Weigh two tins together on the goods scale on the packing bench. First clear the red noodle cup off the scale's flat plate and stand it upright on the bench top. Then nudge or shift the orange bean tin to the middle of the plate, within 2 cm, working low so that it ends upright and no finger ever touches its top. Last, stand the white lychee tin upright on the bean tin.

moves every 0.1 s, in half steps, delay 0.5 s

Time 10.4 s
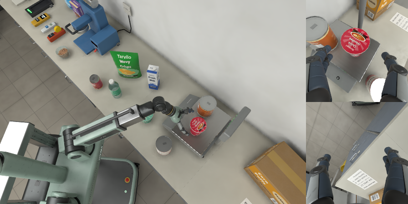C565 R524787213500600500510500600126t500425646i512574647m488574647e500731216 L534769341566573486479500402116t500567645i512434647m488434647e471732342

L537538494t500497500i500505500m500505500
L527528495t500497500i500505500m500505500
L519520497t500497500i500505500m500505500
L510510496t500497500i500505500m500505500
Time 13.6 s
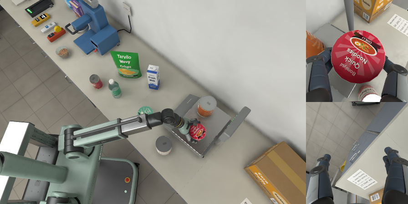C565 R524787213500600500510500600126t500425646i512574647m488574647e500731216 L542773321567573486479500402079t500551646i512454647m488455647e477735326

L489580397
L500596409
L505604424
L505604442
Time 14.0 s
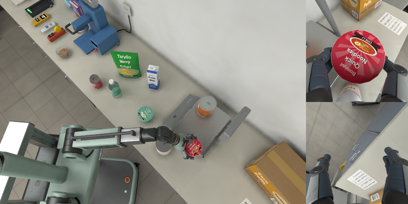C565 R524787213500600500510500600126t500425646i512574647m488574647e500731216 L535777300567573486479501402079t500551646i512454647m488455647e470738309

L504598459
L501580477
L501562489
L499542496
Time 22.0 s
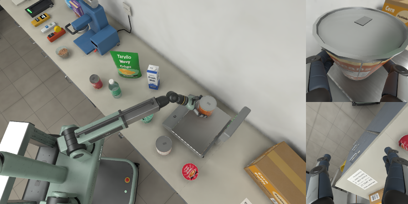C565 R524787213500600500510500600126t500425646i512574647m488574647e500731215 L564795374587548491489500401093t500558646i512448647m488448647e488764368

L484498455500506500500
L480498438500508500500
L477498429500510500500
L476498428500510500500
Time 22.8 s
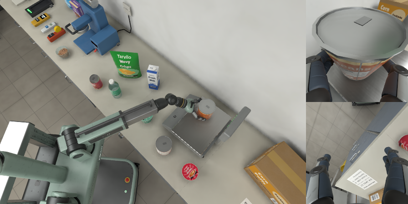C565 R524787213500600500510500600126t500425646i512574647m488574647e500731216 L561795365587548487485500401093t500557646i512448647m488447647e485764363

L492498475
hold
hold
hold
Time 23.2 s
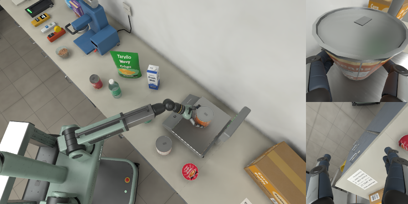C565 R524787213500600500510500600126t500425646i512574647m488574647e500731216 L557795355586548483480500402093t500557646i512448647m488447647e481764356

hold
L499498501t500482501i500514500m500514500
L496496501t500494500i500505500m500505500
L494494502t500501500i500499500m500499500
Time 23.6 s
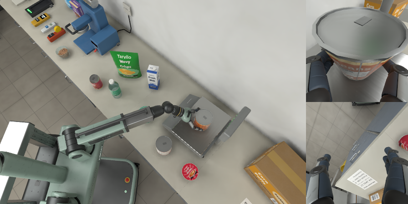C565 R524787213500600500510500600126t500425646i512574647m488574647e500731216 L556795352586548482479500402093t500557646i512448647m488447647e480764354

L490492501t500503500i500497500m500497500
L476484503t500505500i500495500m500495500
L457474506t500515500i500482500m500482500
L430460509500502500500i500482500m500483500
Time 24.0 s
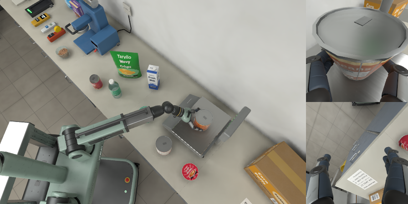C565 R524787213500600500510500600126t500425646i512574647m488574647e500731215 L556795352586548482479500402093t500558646i512448647m488447647e480764354

L407450510501504504500
L388450500509514513500i500496500
L376458487517526522500
L373472471522538528500t500499500
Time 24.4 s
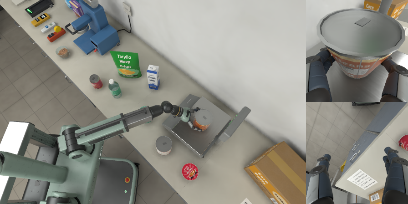C565 R524787213500600500510500600126t500425646i512574647m488574647e500731216 L553793352586548482479500402107t500565646i512441647m488440647e477763354

L372482461524546533500
L372490456522552534500
L371494451521554532500
L374500446515556529500
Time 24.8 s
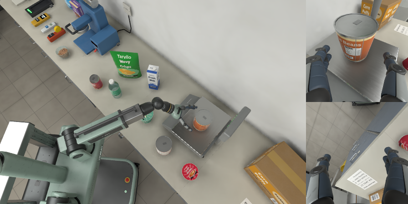C565 R524787213500600500510500600126t500425646i512574647m488574647e500731216 L536785353582554479473503404126t500575645i512428647m488427647e463754355

L379508442511558528500
L393518440507556526500
L412528439506550522500
L442536444503538516500
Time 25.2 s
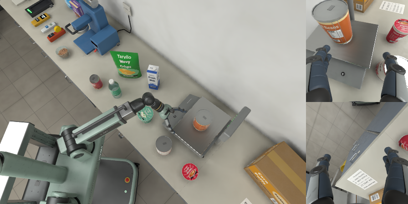C565 R524787213500600500510500600126t500425646i512574647m488574647e500731216 L516784347566569469450508414126t500574645i512428647m488427647e455747355

L469542453501526510500
L489532470500514506500
hold
hold
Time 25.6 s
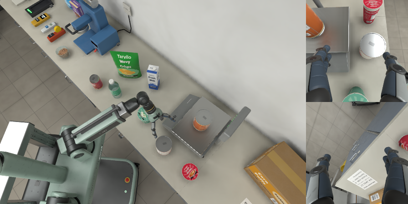C565 R524787213500600500510500600126t500425646i512574647m488574647e500731216 L496786337543579457425504434126t500574645i512428647m488427647e449742353

hold
hold
L503510492t500495500i500504500m500505500
L509524484
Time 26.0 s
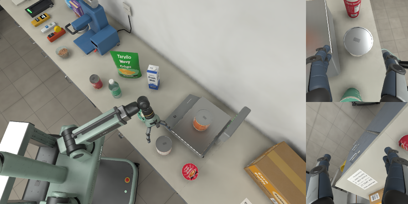C565 R524787213500600500510500600126t500425646i512574647m488574647e500731216 L490792330531582452416500446126t500574645i512428647m488427647e449746349

L514540474t500495500
L519550470t500496500i500503500m500504500
L520558466t500497500i500504500m500504500
L522558464t500497500m500504500
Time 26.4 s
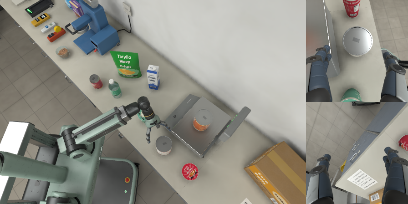C565 R524787213500600500510500600126t500425646i512574647m488574647e500731216 L490792330531582452416500446126t500573646i512429647m488428647e449747348

L519552467t500497500i500503500m500504500
L517544471t500497500i500503500m500504500
L513534478t500497500i500503500m500504500
L509526484t500497500i500503500m500504500
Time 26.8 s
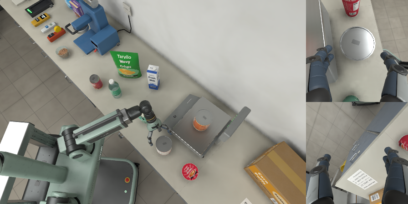C565 R524787213500600500510500600126t500425646i512574647m488574647e499731216 L493799326531582452416500446116t500567646i512433647m488434647e450751346

Lt500497500i500503500m500504500
Lt500497500i500503500m500504500
Lt500503500i500503500m500504500
Li500503500m500504500
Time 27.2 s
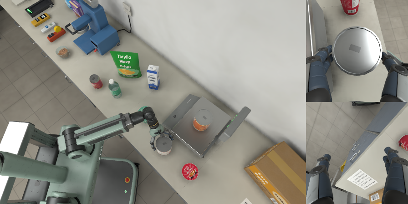C565 R524787213500600500510500600126t500425646i512574647m488574647e500731216 L496809320531582452416500446107t500563646i512438647m488440647e454759341

Li500503500m500499500
Li500503500m500499500
Li500503500
Li500503500
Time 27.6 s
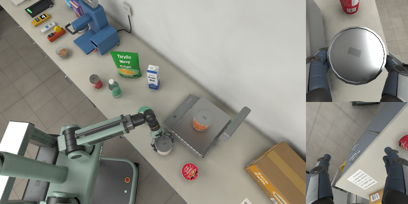C565 R524787213500600500510500600126t500425646i512574647m488574647e500731216 L497811319531582452416500446101t500560646i512441647m488443647e454761340

Li500503500
Li500504500
Lt500493500i500501500m500502500
Lt500484501i500507501m500509501
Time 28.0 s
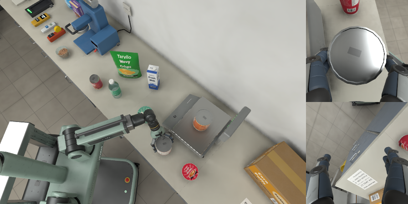C565 R524787213500600500510500600126t500425646i512574647m488574647e500731216 L497811319531582452416500446103t500564646i512444647m488443647e454761340

Lt500475501i500515501m500517501
Lt500473499i500520500m500521500
L500488500i500520500
L500470500t500474498i500522499m500522499
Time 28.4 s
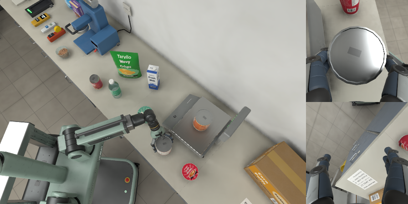C565 R524787213500600500510500600126t500425646i512574647m488574647e500731216 L497811319531582452416500446101t500563646i512446647m488443647e454761340

L503438500500498500500
L506402498500494500500
L511374498500486500500
L523362499499480499500
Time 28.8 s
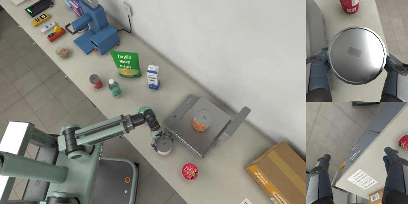C565 R524787213500600500510500600126t500425646i512574647m488574647e499731216 L497811319531582452416500446091t500555646i512447647m488446647e454761340

L537360505499476499500
L549364513499476499500
L558370523500476500500
L567378534500476500500
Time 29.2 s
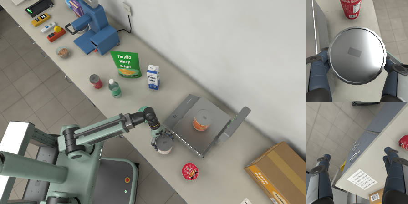C565 R524787213500600500510500600126t500425646i512574647m488574647e500731216 L498801319532582453417500444091t500555646i512447647m488446647e454755340

L576384540500478500500
L581392546499480499500
L585398550499480499500
L587404553499480499500
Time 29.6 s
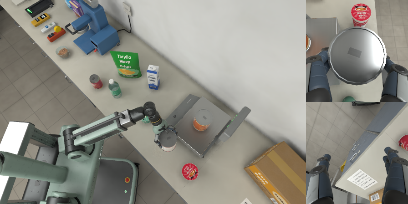C565 R524787213500600500510500600126t500425646i512574647m488574647e500731216 L504779320538582457425500434091t500555646i512448647m488446647e457738339

L593410557501478499500
L597420561501478499500
L602432564501476499500
L605448567499476499500
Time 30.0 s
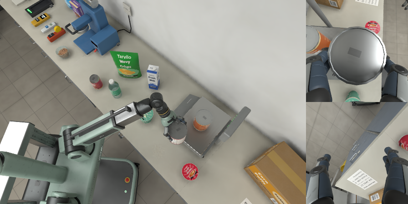C565 R524787213500600500510500600126t500425646i512574647m488574647e500731216 L519759328543582463435499424091t500555646i512448647m488446647e471718343

L604466566500474497500
L594486561500476497500
L575510548501480499500
L549532534
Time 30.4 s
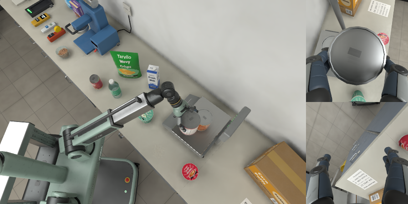C565 R524787213500600500510500600126t500425646i512574647m488574647e499731216 L536746338547582469445500416091t500555646i512448647m488446647e485706350

L527546519500492500500
L509548508
L500534503
hold
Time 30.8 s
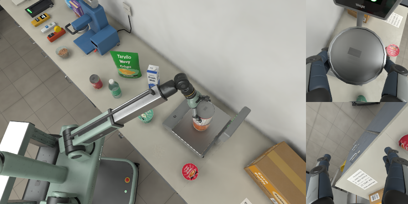C565 R524787213500600500510500600126t500425646i512574647m488574647e499731216 L553743348552582475457500410091t500555646i512448647m488446647e499703356

hold
hold
hold
hold
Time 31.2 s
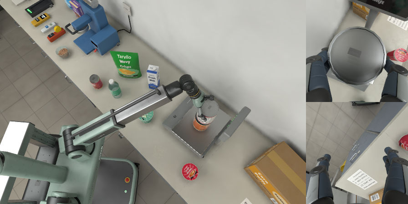C565 R524787213500600500510500600126t500425646i512574647m488574647e499731216 L557752351552582477461499408091t500555646i512448647m488446647e503710357

hold
L496490498
hold
hold
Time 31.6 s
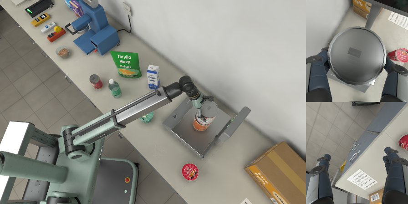C565 R524787213500600500510500600126t500425646i512574647m488574647e500731216 L557753351552582477461500408091t500555646i512448647m488446647e502711357

L496494498
L496498498
L496504498
L496506498
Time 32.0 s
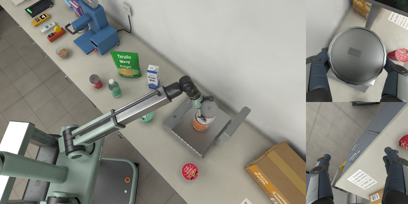C565 R524787213500600500510500600126t500425646i512574647m488574647e500731216 L557753351552582477461500408091t500555646i512448647m488446647e502711357

L496508498
L496508498
L497492500
hold
